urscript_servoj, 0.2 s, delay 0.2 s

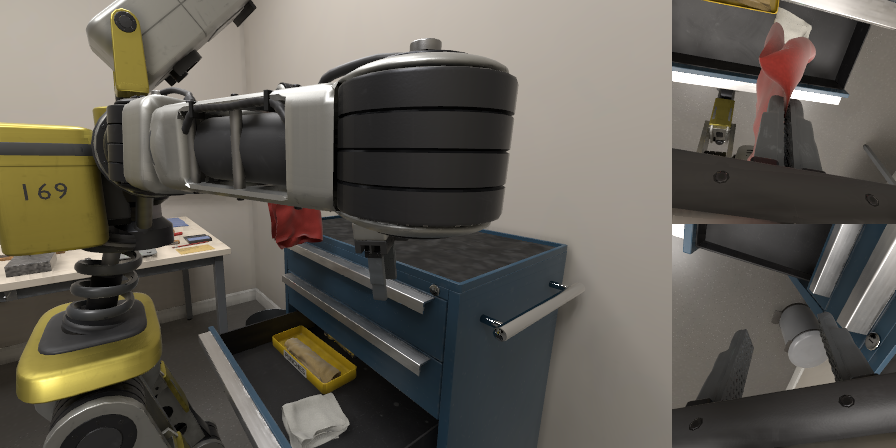R joints 85 76 -85 134 -99 85 -64, 348 -269 420, 17 1 -98, 83 54 15, 56. L joints 105 29 -82 112 -72 91 -94, 354 38 542, 1 -14 -99, 2 -99 14, 3. Torso joints 437. Base. Camera 8 -626 614, 55 81 -20, 83 -56 0
servoj([1.4869, 1.3184, -1.4767, 2.3361, -1.7201, 1.4922, -1.1240]) # right
rq_move(124) # right
servoj([1.8315, 0.5034, -1.4300, 1.9477, -1.2501, 1.5859, -1.6387]) # left
rq_move(247) # left
set_torso([0.437])
set_base([0.000, 0.000, 0.0000])

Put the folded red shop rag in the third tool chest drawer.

servoj([1.7315, 0.5464, -1.5090, 2.0868, -1.3812, 1.4658, -1.5738]) # left
rq_move(250) # left
